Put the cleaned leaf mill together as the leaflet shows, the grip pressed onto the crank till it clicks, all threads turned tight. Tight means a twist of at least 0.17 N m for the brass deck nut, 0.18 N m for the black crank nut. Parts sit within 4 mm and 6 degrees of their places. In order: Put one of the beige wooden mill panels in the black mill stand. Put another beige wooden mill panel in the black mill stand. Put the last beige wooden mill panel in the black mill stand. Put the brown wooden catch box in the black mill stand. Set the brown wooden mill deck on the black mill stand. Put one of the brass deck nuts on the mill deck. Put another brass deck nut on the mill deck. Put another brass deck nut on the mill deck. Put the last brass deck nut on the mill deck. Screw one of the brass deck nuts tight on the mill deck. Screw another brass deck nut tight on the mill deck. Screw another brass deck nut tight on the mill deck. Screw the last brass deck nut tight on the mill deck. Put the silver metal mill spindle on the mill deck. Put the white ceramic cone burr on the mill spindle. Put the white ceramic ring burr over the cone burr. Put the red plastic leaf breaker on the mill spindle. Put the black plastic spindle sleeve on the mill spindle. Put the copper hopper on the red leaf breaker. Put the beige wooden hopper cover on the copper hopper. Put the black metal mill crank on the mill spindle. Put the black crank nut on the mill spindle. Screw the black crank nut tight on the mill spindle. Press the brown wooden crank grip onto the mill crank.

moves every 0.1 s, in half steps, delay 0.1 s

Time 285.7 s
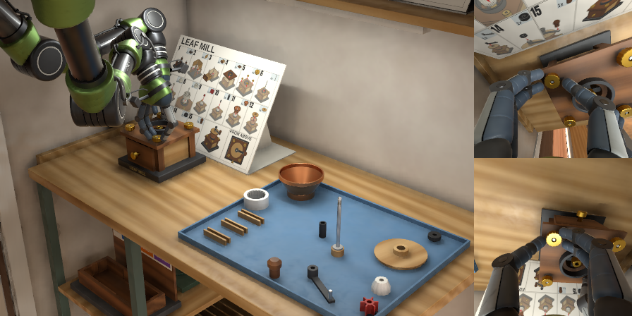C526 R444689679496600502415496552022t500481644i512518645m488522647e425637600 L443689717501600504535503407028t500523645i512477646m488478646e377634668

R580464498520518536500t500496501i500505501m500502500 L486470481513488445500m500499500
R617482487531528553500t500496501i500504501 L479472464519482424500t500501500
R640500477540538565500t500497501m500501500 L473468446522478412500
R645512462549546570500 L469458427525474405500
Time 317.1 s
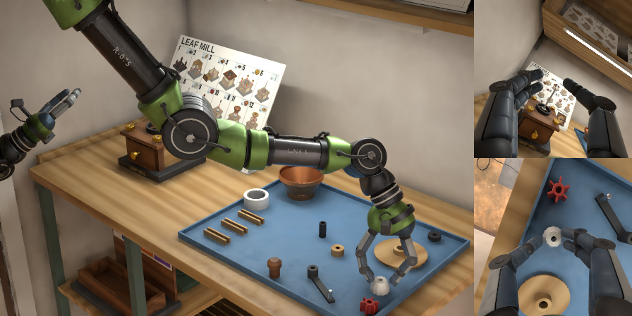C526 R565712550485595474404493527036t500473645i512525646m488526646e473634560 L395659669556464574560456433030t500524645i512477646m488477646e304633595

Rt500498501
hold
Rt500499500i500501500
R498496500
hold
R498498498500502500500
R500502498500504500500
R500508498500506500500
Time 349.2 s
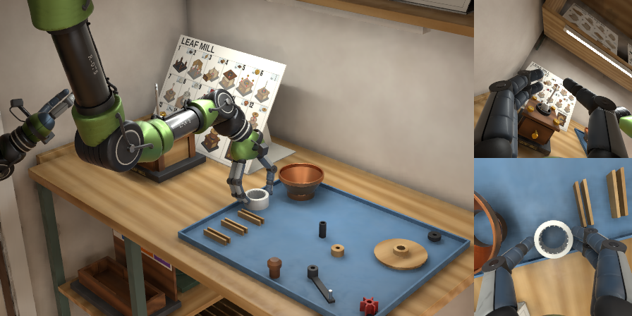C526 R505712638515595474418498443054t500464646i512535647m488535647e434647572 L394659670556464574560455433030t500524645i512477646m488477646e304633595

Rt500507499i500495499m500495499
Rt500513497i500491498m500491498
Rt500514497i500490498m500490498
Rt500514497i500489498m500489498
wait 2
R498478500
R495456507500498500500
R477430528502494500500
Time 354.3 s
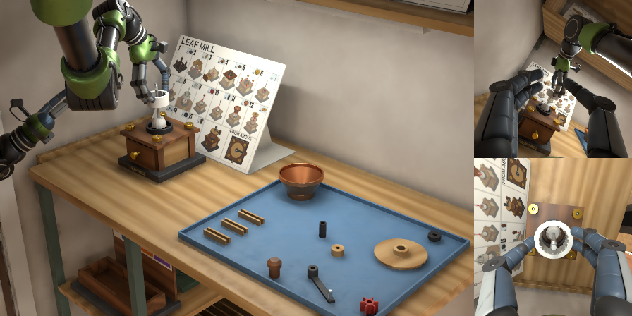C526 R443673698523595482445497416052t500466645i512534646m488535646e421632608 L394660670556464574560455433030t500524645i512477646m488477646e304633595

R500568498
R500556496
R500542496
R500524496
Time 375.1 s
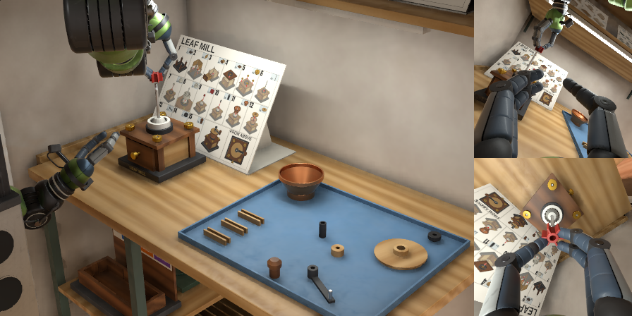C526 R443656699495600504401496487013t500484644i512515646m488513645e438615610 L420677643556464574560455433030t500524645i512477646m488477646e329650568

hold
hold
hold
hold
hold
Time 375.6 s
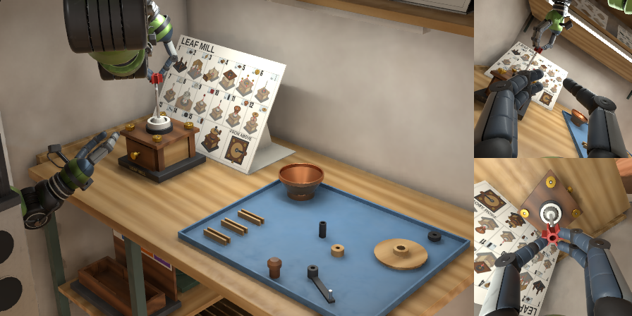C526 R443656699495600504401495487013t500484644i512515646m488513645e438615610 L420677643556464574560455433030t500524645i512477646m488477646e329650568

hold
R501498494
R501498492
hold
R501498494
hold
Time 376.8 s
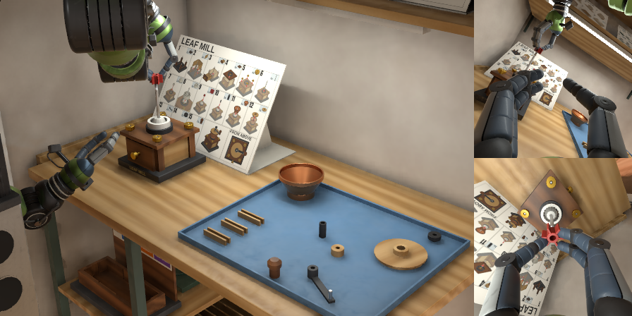C526 R443657699495600505401495487013t500484644i512515646m488513645e438616610 L420677643556464574560455433030t500524645i512477646m488477646e329650568

R500512496
hold
hold
hold
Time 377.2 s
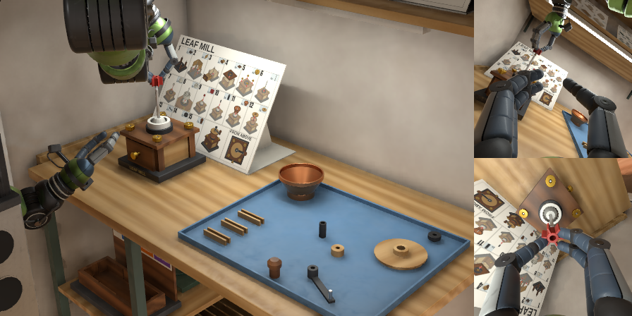C526 R443658699494600506401495487013t500484644i512515646m488513645e438617609 L420677643556464574560455433030t500524645i512477646m488477646e329650568

hold
hold
R500520498
R500540498
R500556496
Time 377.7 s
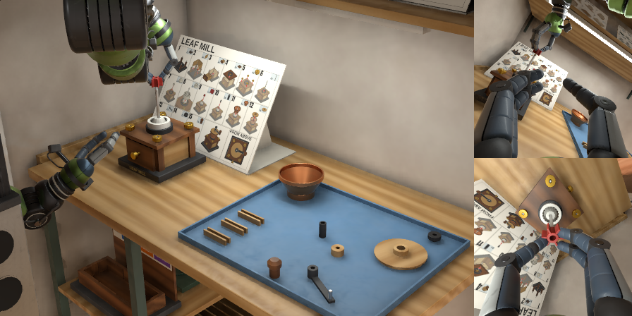C526 R443661699494600506401495487013t500484644i512515646m488513645e438618609 L420677643556464574560455433030t500524645i512477646m488477646e329650568

R500562496
R500564496
R500564498
R500564498
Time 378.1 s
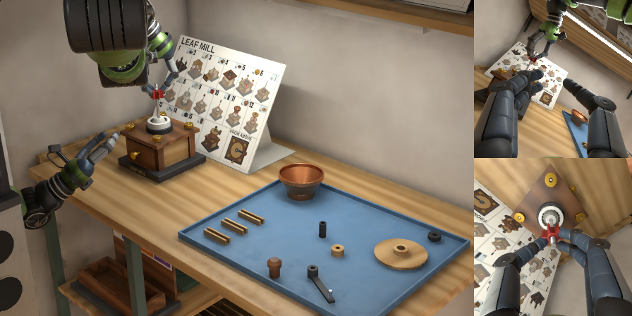C526 R443670699494600506401495487013t500484644i512515646m488513645e438619608 L420677643556464574560455433030t500524645i512477646m488477646e329650568

R500564496
R500552496
R500538496
hold
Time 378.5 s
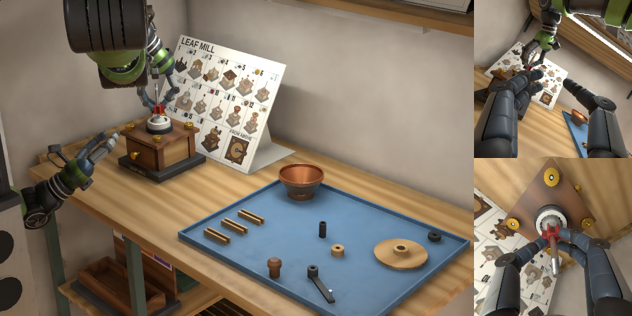C526 R443679699494600505401495487013t500484644i512515646m488513645e438619608 L420677643556464574560455433030t500524645i512477646m488477646e329650568

hold
hold
R502502496
hold
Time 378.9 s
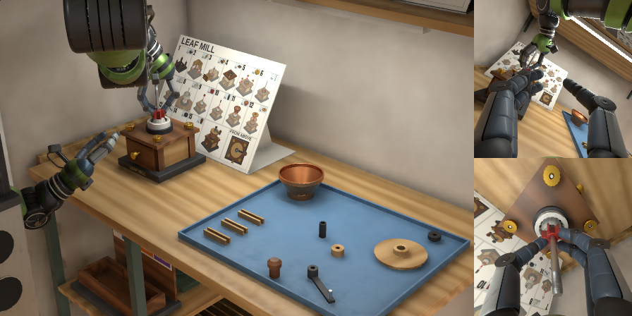C526 R443681699494600506401495487013t500484644i512515646m488513645e438619608 L420677643556464574560455433030t500524645i512477646m488477646e329650568

hold
Rt500503499i500497499m500497499
Rt500499500i500500501m500499500
Rt500498500i500502500m500502500
Rt500497500i500503500m500503500
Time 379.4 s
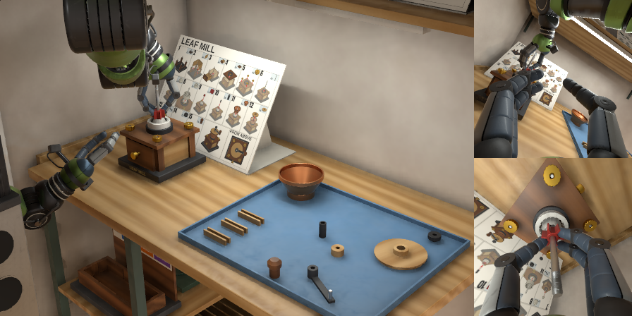C526 R443681699494600506401495487015t500483644i512516646m488514646e439619608 L420677643556464574560455433030t500524645i512477646m488477646e330650568

R500500498t500496500i500504500m500504500
Rt500491500i500509500m500510500
R500496498t500487501i500513500m500512501
Rt500492501i500509500m500510501
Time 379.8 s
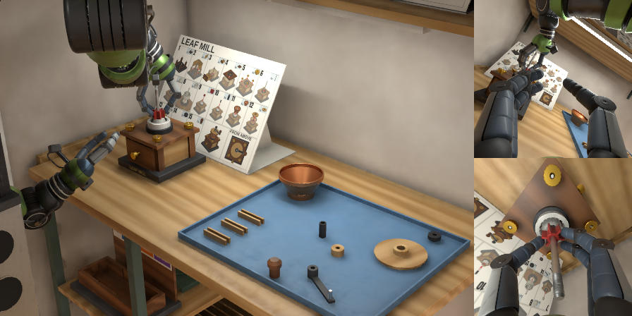C526 R443681700494600506401495487032t500474644i512524646m488523646e438619608 L420677643556464574560455433030t500524645i512477646m488477646e329650568

Rt500496501m500506501
hold
hold
Rm500501500
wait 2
R500486496
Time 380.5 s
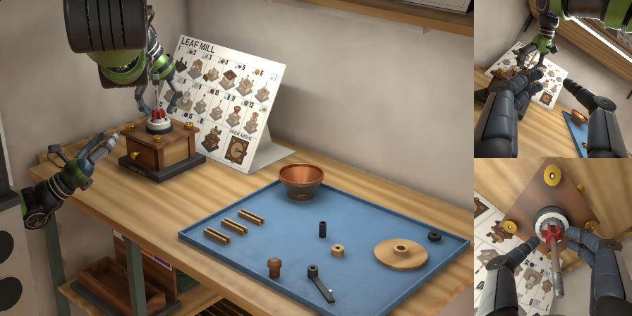C526 R443681700494600506401495487042t500470645i512529646m488529647e439619608 L420677643556464574560455433030t500524645i512477646m488477646e329650568

R500466496
R504458480t500508500i500493500m500495500
R509466449498504498500t500510500i500490500
R526488413494506499500t500505500i500494500m500495500
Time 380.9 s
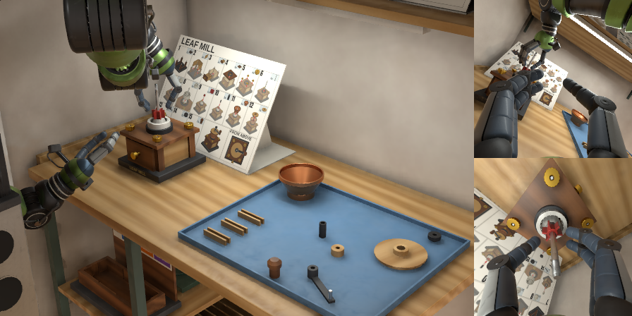C526 R444676696495600506401495488029t500477645i512522646m488525647e439623606 L420677643556464574560455433030t500524645i512477646m488477646e329650568

R545510381492510499500t500504500i500496500m500495500
R565526361490512501500i500497500m500495500
R583538354488512501500t500501500i500500501m500499500
R595542354488514501500t500505499i500497500m500497499
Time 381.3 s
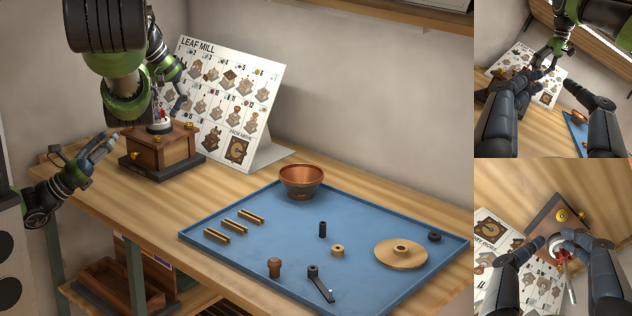C526 R452679679495600502400495493024t500479645i512520646m488521647e443640592 L420677643556464574559455433030t500524645i512477646m488477646e329650568

R603542358490514501500t500502500i500499500m500498500
R612542363490516501500t500505499i500496499m500495499
R616540367492516501500t500498500i500499500m500499500
R620538368492516501500
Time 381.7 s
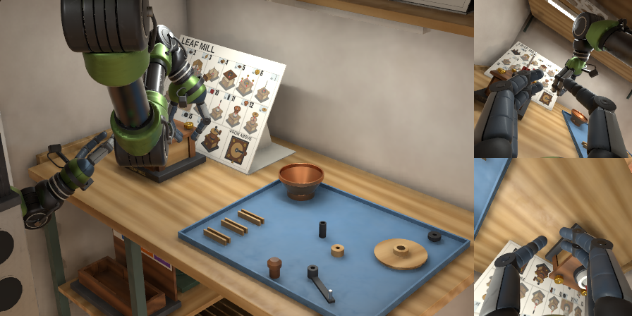C526 R469686658494600498400494502018t500483645i512518646m488518646e450653576 L420677643556464574559455433030t500524645i512477646m488477646e330650568

R624536372494516499500t500497501i500501501
R627532376494516499500
R629530379496516498500
R633528381498518500500
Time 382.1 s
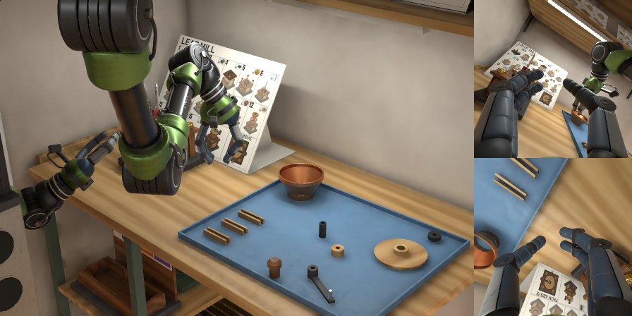C526 R491692636493600495401494511022t500480646i512519647m488518646e456659562 L420677643556464574560455433030t500524645i512477646m488477646e330650568

R636526383500518500500
R638524385500518500500
R638522389502518498500
R640520392502518498500
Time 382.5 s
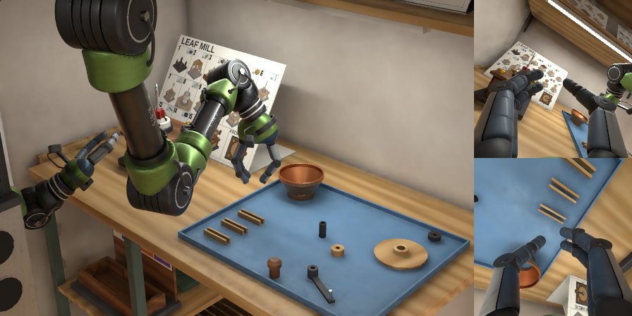C526 R510695621492600496402493520022t500480646i512519647m488518646e460662552 L420677643556464574560455433030t500524645i512477646m488477646e330650568

R643518394504518496500
R641518400506518495500
R636518407506516495500
R609524425506514495500
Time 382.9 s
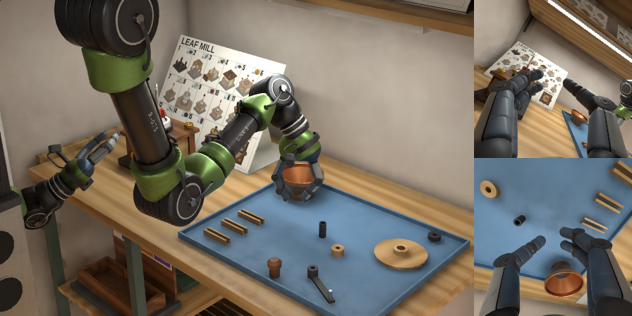C526 R532698606493600500405494529022t500480646i512519647m488518646e465663547 L420677643556464574560455433030t500524645i512477646m488477646e330650568

R574536451
R540538472
R517528488502502498500
hold
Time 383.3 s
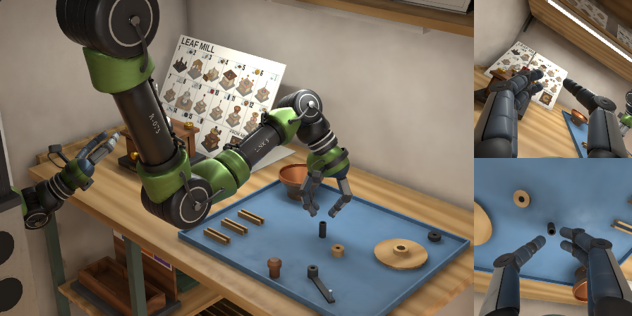C526 R542704599494600502406494533022t500480646i512519647m488518646e467663546 L420677643556464574560456433030t500524645i512477646m488477646e330650568

R500504498
hold
hold
hold
hold
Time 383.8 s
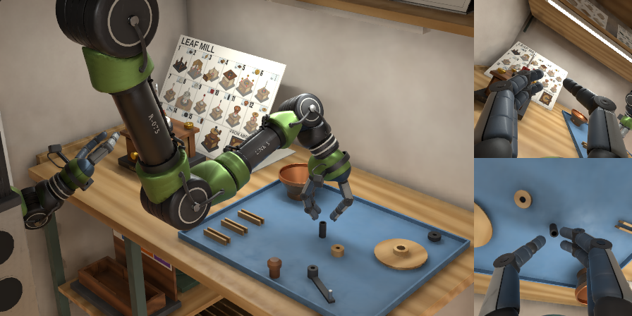C526 R542704599495600502406494533022t500480646i512519647m488518646e467663545 L420677643556464574560455433030t500524645i512477646m488477646e330650568

hold
R496500502
hold
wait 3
R500502496
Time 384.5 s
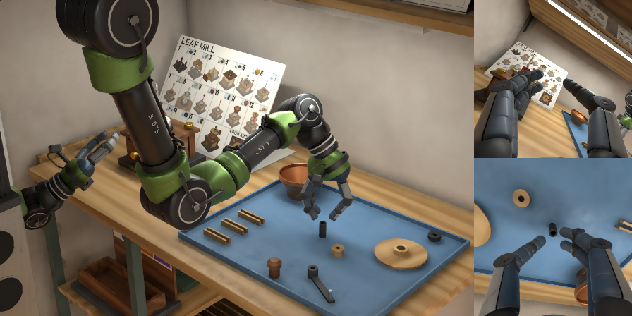C526 R542704600495600502406494533022t500480646i512519647m488518646e467663545 L420677643556464574560455433030t500524645i512477646m488477646e330650568

R501508494
R499510494
R500512496
R500520498
